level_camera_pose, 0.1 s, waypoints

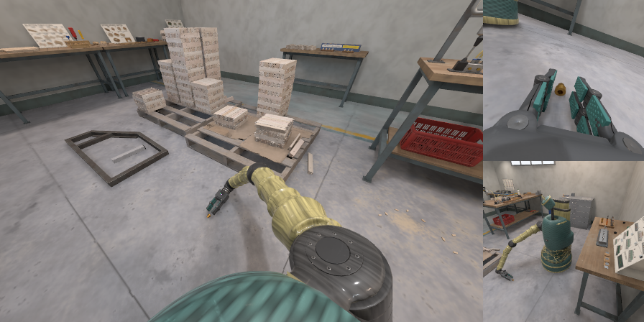R -204 965 629, -56 26 -78, -81 0 58, 36. Base. Camera 1007, 0 64 77, 100 0 0
R449741407444526422419500558036 B500500500

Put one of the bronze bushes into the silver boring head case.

R447744404444527421419500558036 B501500500
